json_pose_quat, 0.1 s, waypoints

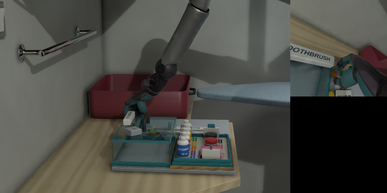R 683 94 55, 0 0 -100, 100 -2 0, 24, tips 14 27 125, 24 66 125, 6 66 125, -10 40 66, -21 39 60. Base. Camera -86 1557 541, 44 -87 -23, -90 -44 -2
{"arm": {"position": [0.683, 0.094, 0.055], "rotation": [0.002, -0.715, -0.699, 0.000], "gripper": 0.024, "thumb": [0.014, 0.027, 0.125], "index": [0.024, 0.066, 0.125], "middle": [0.006, 0.066, 0.125], "ring": [-0.010, 0.040, 0.066], "little": [-0.021, 0.039, 0.060]}, "base": [0.000, 0.000, 0.000]}

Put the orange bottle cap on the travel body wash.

{"arm": {"position": [0.683, 0.094, 0.053], "rotation": [-0.001, -0.721, -0.693, 0.000], "thumb": [0.014, 0.027, 0.124]}, "base": [0.000, 0.001, 0.000]}
